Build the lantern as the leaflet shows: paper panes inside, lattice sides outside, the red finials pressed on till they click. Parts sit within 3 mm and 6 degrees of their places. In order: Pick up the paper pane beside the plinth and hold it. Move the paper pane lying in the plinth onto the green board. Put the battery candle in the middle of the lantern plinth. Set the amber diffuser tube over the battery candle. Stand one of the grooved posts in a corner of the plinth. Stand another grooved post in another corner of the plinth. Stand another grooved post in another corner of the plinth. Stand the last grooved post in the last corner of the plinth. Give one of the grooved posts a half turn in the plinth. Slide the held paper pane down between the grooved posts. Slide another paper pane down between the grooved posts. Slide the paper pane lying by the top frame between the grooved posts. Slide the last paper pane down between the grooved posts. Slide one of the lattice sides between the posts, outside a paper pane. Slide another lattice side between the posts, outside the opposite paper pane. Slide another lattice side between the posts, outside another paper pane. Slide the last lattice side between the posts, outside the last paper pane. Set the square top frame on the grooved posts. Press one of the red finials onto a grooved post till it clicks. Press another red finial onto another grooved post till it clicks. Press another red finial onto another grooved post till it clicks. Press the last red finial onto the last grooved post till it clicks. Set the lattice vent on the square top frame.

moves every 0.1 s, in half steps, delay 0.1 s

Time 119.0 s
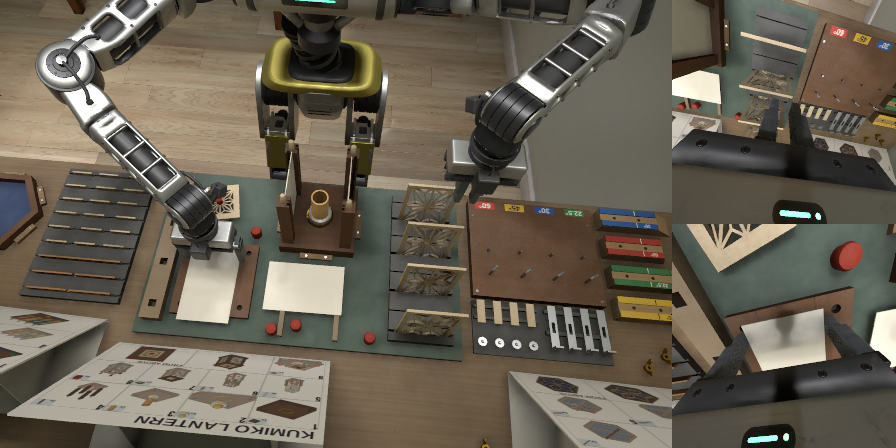C564 R442725342499600500600501493104e394644388 L560670348500600500600500493016e609613400

R492458502509548514500
R492462502512564515500
R489462503511570517500
R489462503513570518500
R489462503513570518500
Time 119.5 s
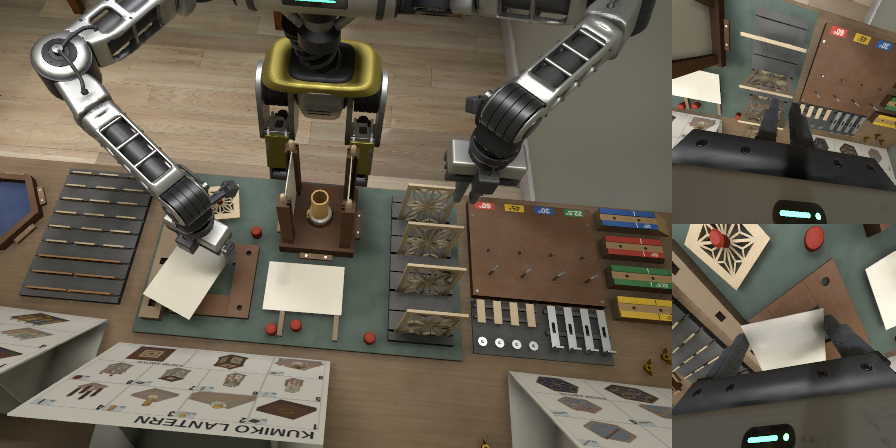C564 R440713342490599510586513450104e396638386 L560670348500600500600500493016e609613400

R491462504513570518500
R490462506511572517500
R490460506510572519500e516478491
R489458503512570520500 L496496500499500502508
R492458502513570518500 L470474502498494512500
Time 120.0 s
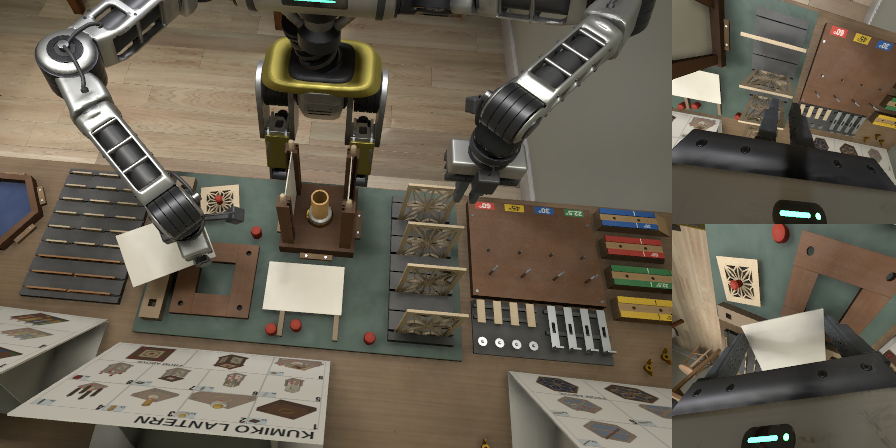C564 R437703343487595530533532411104e401634383 L560670348500600500600500493016e609613400

R494460503513570518500 L441452505497488523500
R493460505511570517500 L419446507494486528500e496484500
R494460503511572517500 L407452509494486533500e492480498
R492460502513572518500 L400456508494486533500
R495460502513570518500 L399458507494486533500
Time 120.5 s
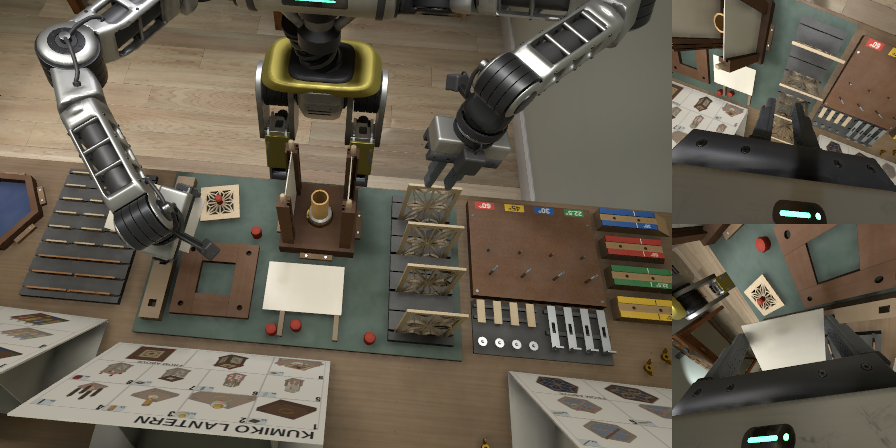C564 R435691344498589546466543416104e403630382 L543660349479598495598521502024e608610400

R496460500513570518500 L398462509494486533500
R496460500513570518500 L400462510494486533500
R493460501513570518500 L398462509495486531500e479482484
R494460499510572519500 L399464507495486531500e474478484
R495462497510572519500 L399466507495486531500e471478482
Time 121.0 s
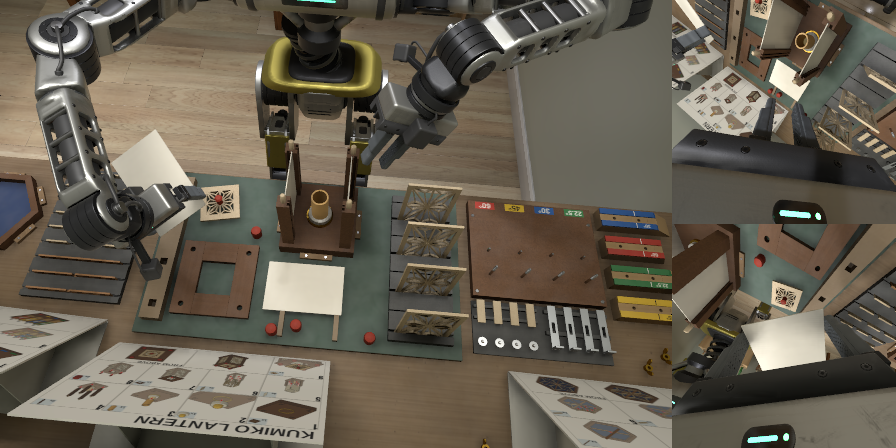C564 R434680344517584552416540463104e400627383 L516649351453587485587549513024e603606396

R496462498513570518500 L399466507494486533500e467478480
R495462497514570516500 L397468507494486533500e463472480
R495462497513572518500 L396470508494486533500e454468480
R493464496513572518500 L399472507493486530500e445458484
R494464494513570518500 L401474507493486530500e436448493
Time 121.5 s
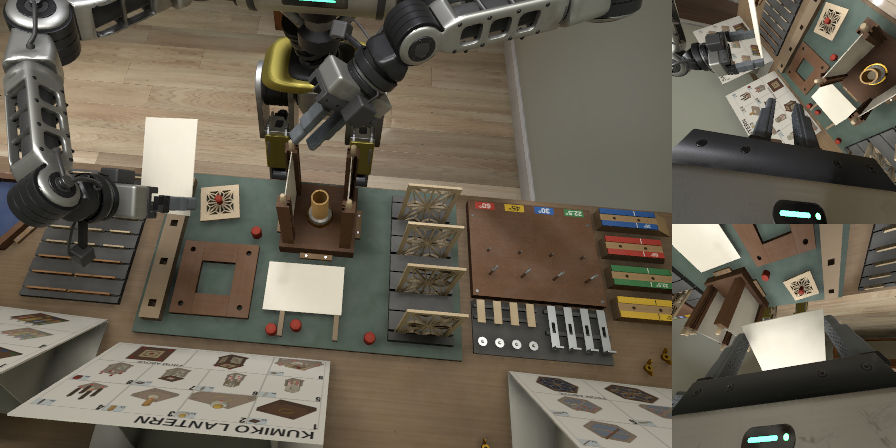C564 R432670344535583544407524529104e394622389 L488640353433569473566572520024e593599391

R494466494511570517500 L413482506494488528500e434444501
R494468494511568517500 L426490506494490524500e442464494
R495468497511564517500 L443500506496494516500e459498476
R496472498510558515500 L457510504499498511500
R499482497507538508500 L478510499500498504500
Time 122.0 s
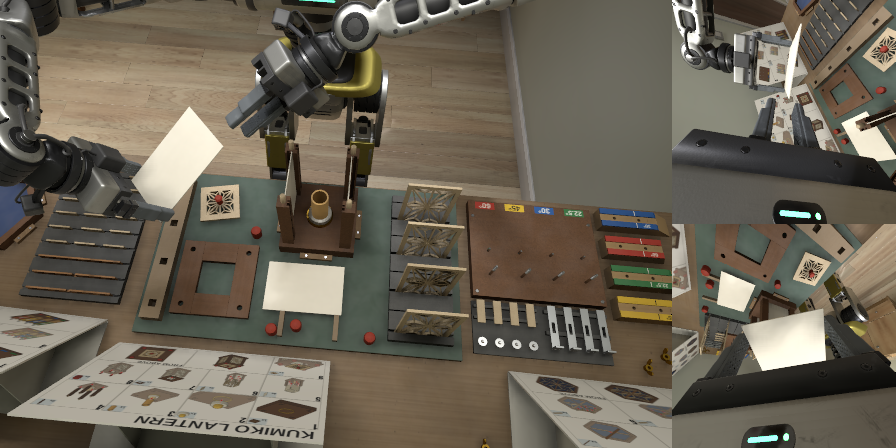C564 R430660342545586526442505581104e387615397 L466636355423552463547586522024e577589388

hold
hold
R500500500
L500502500
L489510494
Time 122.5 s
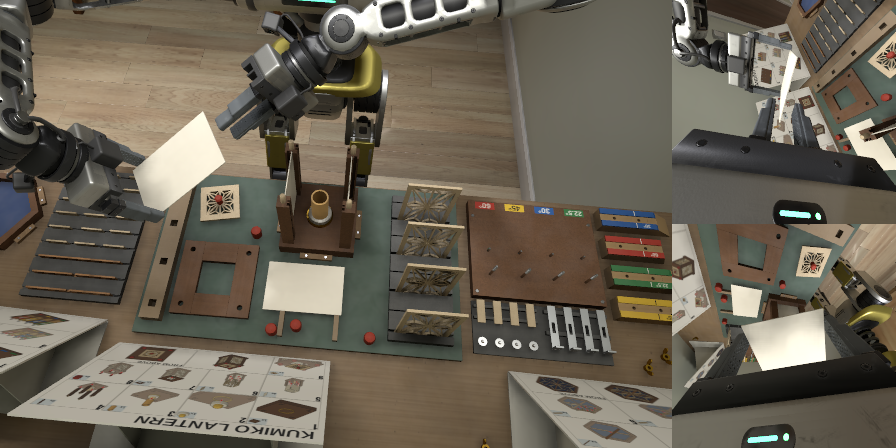C564 R430658342545586521456501590104e385614400 L463637355422550463545587522024e575591385

L479518489497498501500
L474520484
L475520487
L474516489
L476514490
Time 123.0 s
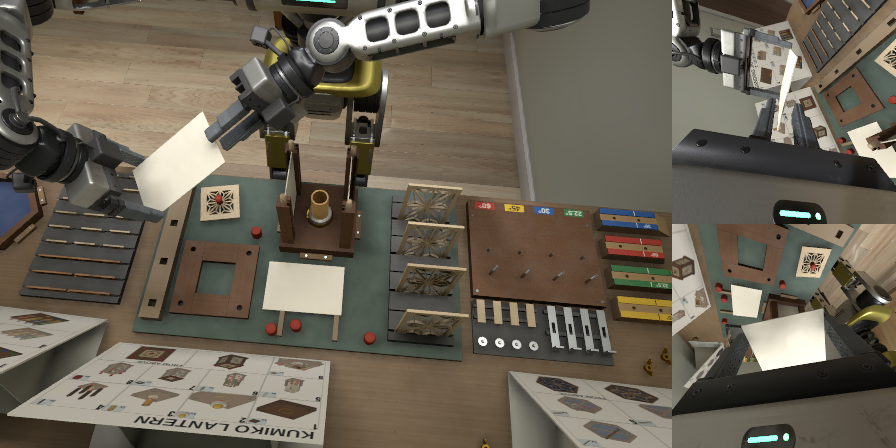C564 R430658342545586521456501590104e385614400 L458641352422550461545587521024e570595380

L486510493
hold
hold
L500498500500500500476
hold
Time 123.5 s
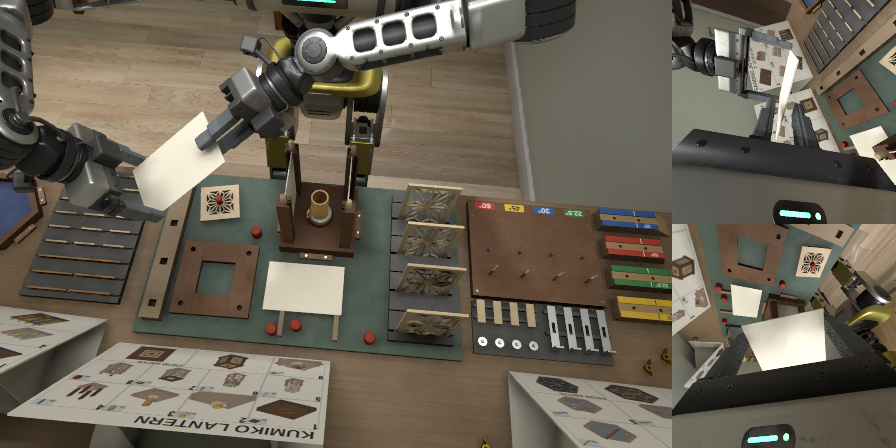C564 R430658342545586521456501590104e386614400 L455644351422549461545587521024e567597378

hold
hold
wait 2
R500500500502500501510
hold
hold
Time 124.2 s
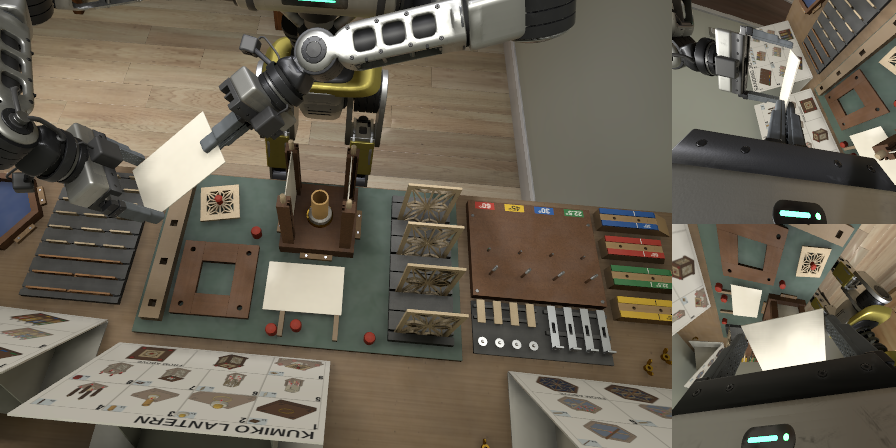C564 R430658342545587522456500590110e386614400 L455643351422549461545587522001e567597378

hold
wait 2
R483472493 L533490502515484490500
R471446487 L564478502531468480500
R481456492 L576474502541458474500
L576482497545456470500
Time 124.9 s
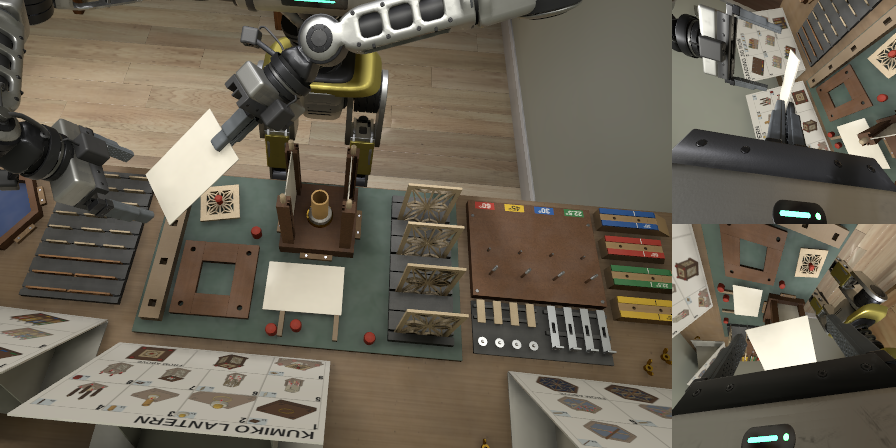C564 R427652341545586522456500590110e387612399 L461641351431559459547581536001e568590384

R498500499 L574486496546454468500
L573488495546454468500
L572488497548454469500
L572490497548454469500
L570494496546454468500e469492499
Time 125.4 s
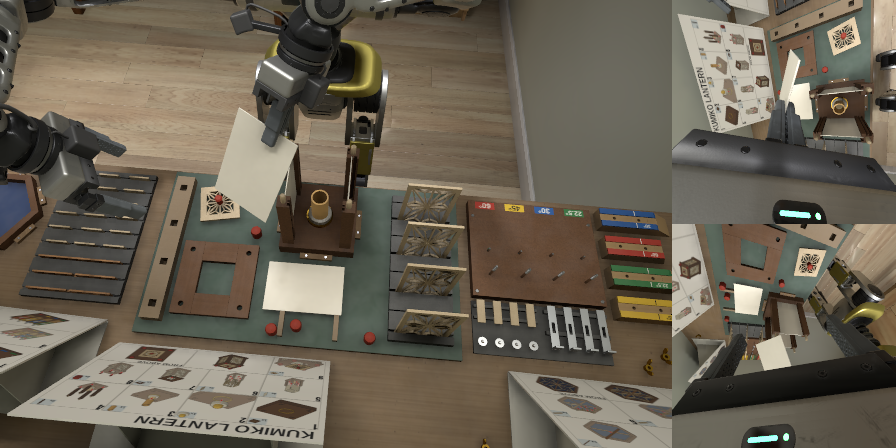C564 R426650341545587522456500590110e387611399 L481637350468590469539542582001e568584389

L567500497544454469500e466496496
L556512496536462474500e474504489
L543524496527472483500
L524526497515484490500
R500502500 L509522500
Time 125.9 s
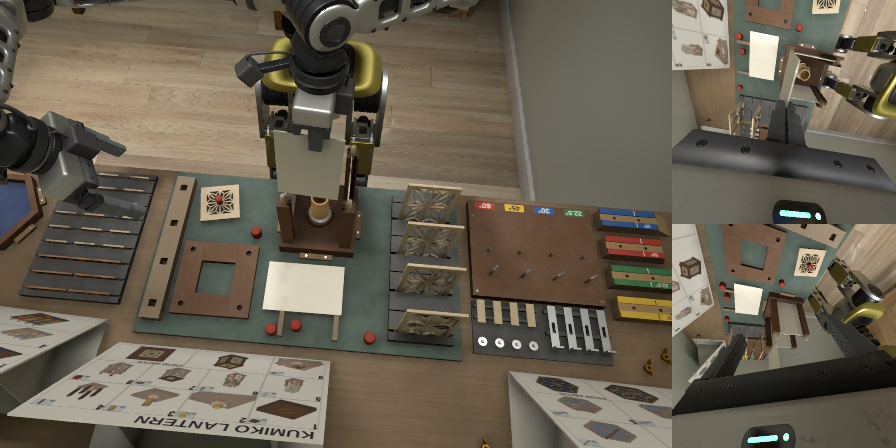C564 R426650340545587522456500590110e387611399 L497638349497600498510502599001e561584387

L500512500
L500504500
hold
L500500500
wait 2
L503510504
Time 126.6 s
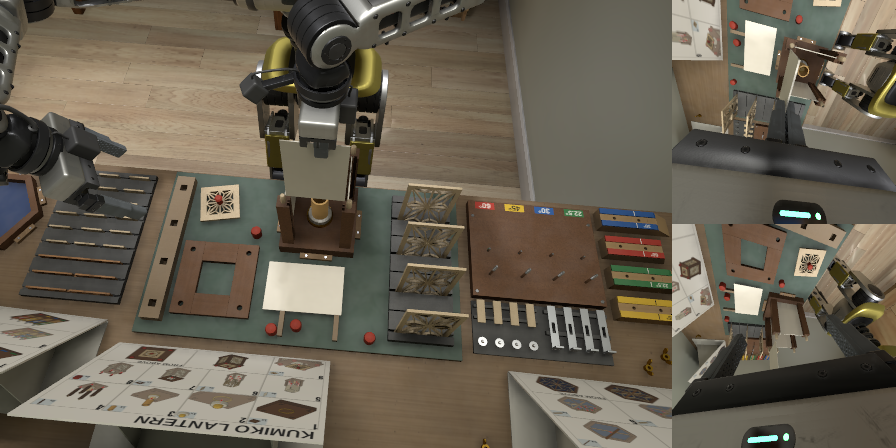C564 R426651340545587522456500590110e387611399 L498641349499600500508500600001e561585386

L506520506
L503522504
L499518502
L497510501
hold
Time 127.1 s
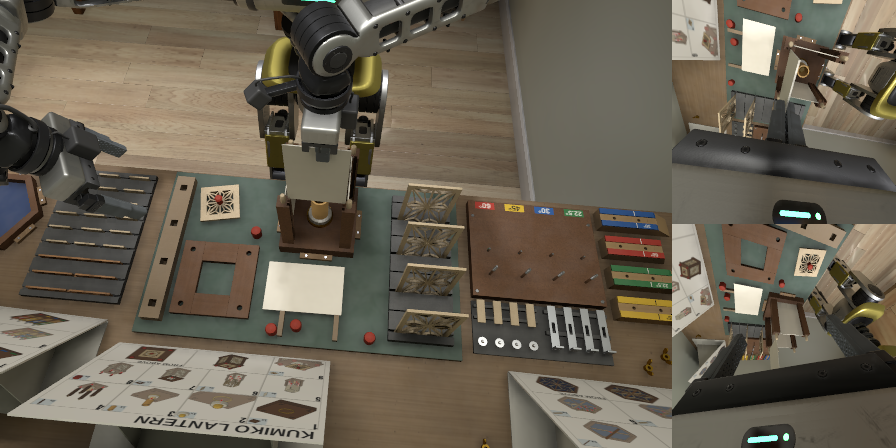C564 R426651340545587522456500590110e387611399 L499646350499600500508500600001e562586385

L500500500
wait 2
L500502500
L500506500
L500510500
L500510500
L500508500
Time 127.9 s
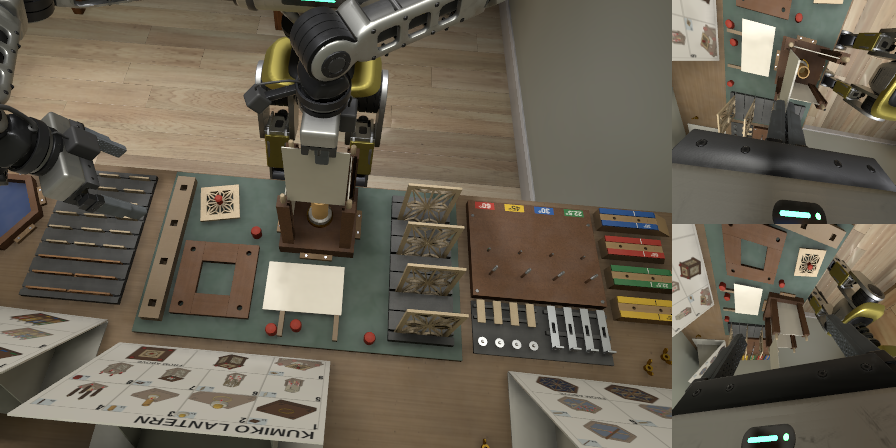C564 R426651340545587522456500590110e387611399 L499647350499600500508500600001e562586385

L500508500
L500510500
L500510500
L500508500
hold
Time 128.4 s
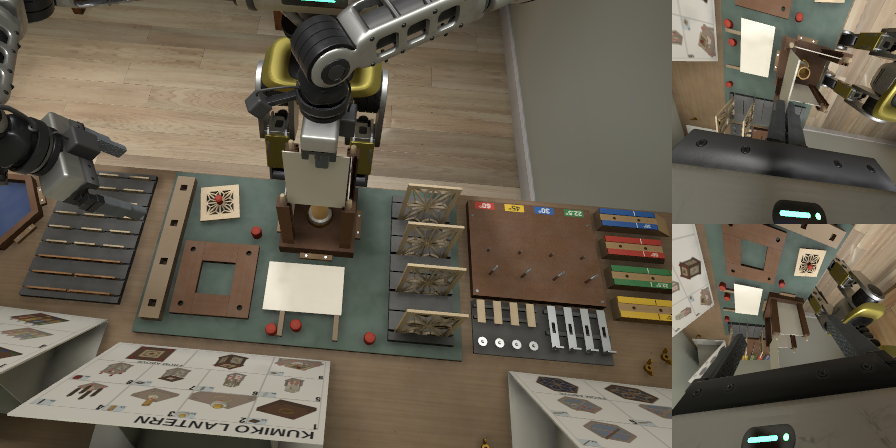C564 R426651340545587522456500590110e387611399 L499650350499600500508500600001e562587384

hold
hold
L500528500
L500556500e498514490
L500568500e496516486
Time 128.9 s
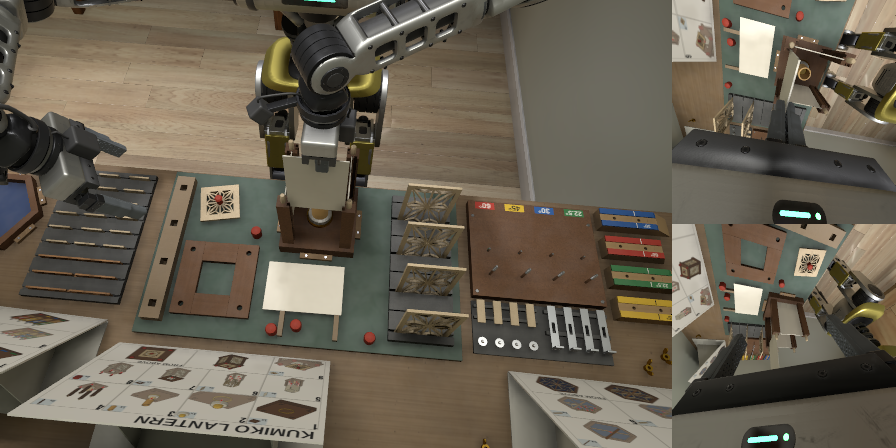C564 R426651341545587522456500590110e387611399 L499654350499600500508500600001e562588383

L500566500e497518485
L500566500e496522482
L500566500e493522483
L500566500e493522483
L500566500e491524482
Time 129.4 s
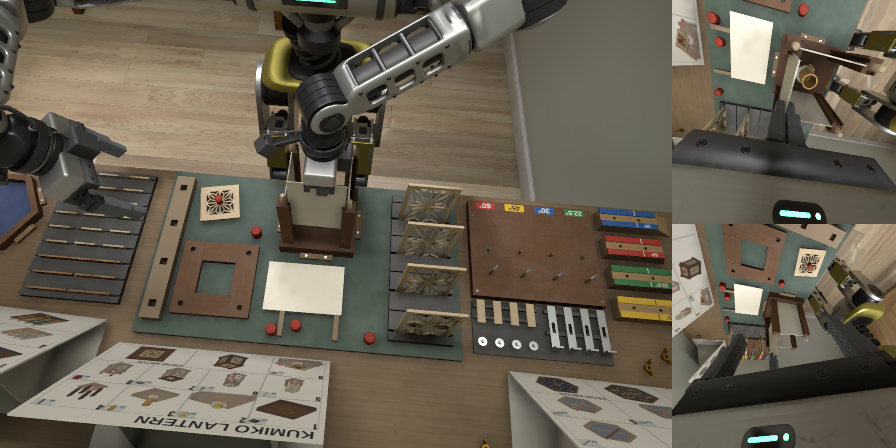C564 R426651340545587522456500590110e387612399 L499673350499600500508500600001e561593379

L500564500e491524484
L500558500e490524485
L500542500e492518489
L500524500e497510494
L500512500e497504496
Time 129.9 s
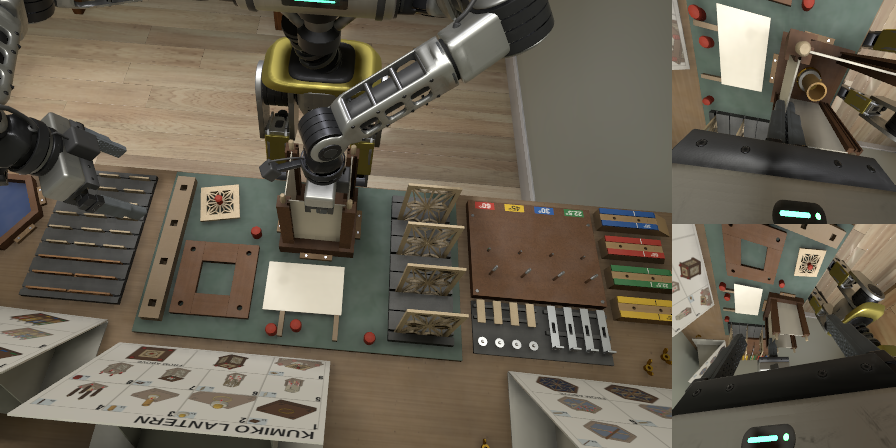C564 R426651340545587522456500590110e387612399 L499687350499600500508500600001e559600375

hold
L500504500502500501500
hold
hold
L500500500500500500500
hold
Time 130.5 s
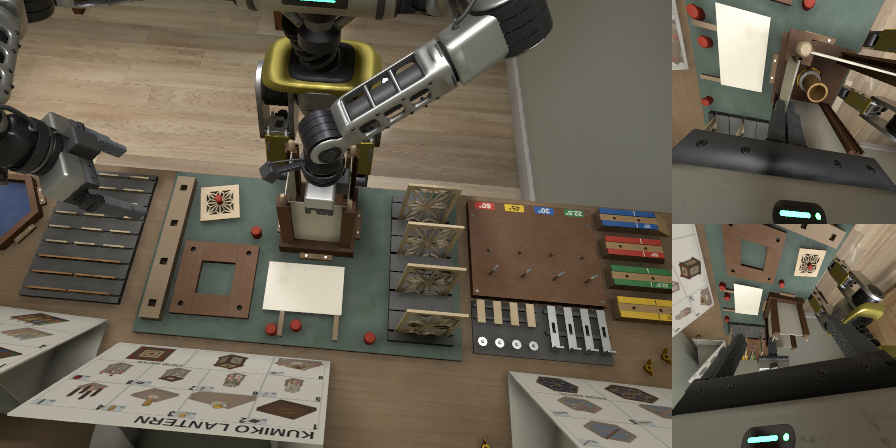C564 R426651340545587522456500590110e387612399 L499688350500600500508500600001e558600374

hold
hold
L500500500500500500515
hold
hold
hold
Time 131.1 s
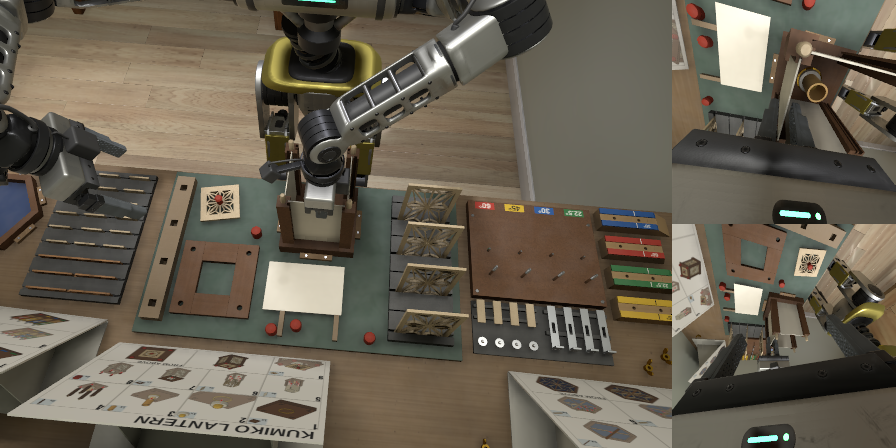C564 R426651340545587522456500590110e387612399 L499688350500600500508500600016e558600374

hold
hold
R525516491497510510500 L500470500
R550536483496520520500 L504440500
R561556483495522522500 L516430499
R562570481495520522500 L534436500
